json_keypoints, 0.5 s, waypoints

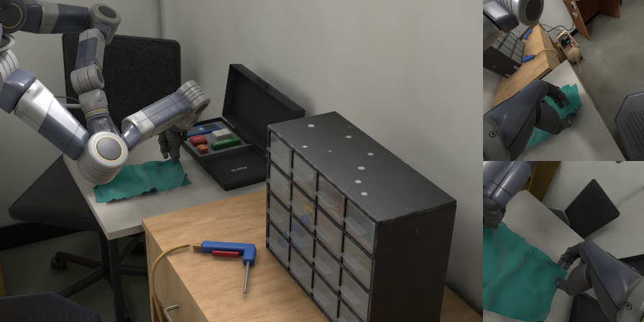R 480 -6 20, 0 0 -100, -28 96 0, 23, tips 15 27 124, 24 66 125, 6 66 125, -10 40 66, -21 39 59. L 300 -59 21, 0 0 -100, -28 96 0, 24, tips 15 -27 124, 24 -66 125, 7 -66 125, -10 -41 64, -22 -40 58. Base. Camera 314 -1838 996, 17 86 -48, 98 -19 0
{"right": {"points": [479.9, -6.6, 140.1, 485.9, -27.0, 20.0, 473.8, 14.8, 20.2], "thumb": [14.8, 27.5, 124.2], "index": [24.0, 66.2, 125.5], "middle": [5.9, 65.8, 125.2], "ring": [-9.6, 40.0, 66.1], "little": [-21.1, 38.8, 59.2]}, "left": {"points": [300.1, -58.8, 141.0, 293.8, -37.8, 20.9, 306.2, -80.0, 21.0], "thumb": [15.1, -27.3, 124.4], "index": [24.1, -65.9, 125.4], "middle": [6.5, -66.5, 125.3], "ring": [-9.9, -40.5, 64.3], "little": [-21.9, -39.9, 58.0]}, "base": [0.0, 0.0, 0.000]}

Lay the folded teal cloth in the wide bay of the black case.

{"right": {"points": [495.9, -43.0, 202.5, 504.3, -71.3, 82.4, 487.6, -13.7, 82.6], "thumb": [14.8, 19.5, 124.2], "index": [24.0, 74.2, 125.5], "middle": [5.9, 74.8, 125.2], "ring": [-9.6, 40.1, 65.7], "little": [-20.9, 38.8, 59.3]}, "left": {"points": [313.4, -96.2, 203.3, 304.9, -67.8, 83.3, 321.6, -124.7, 83.2], "thumb": [15.1, -19.3, 124.3], "index": [24.1, -73.9, 125.4], "middle": [6.5, -74.5, 125.3], "ring": [-9.9, -40.5, 65.7], "little": [-20.8, -38.9, 59.9]}}
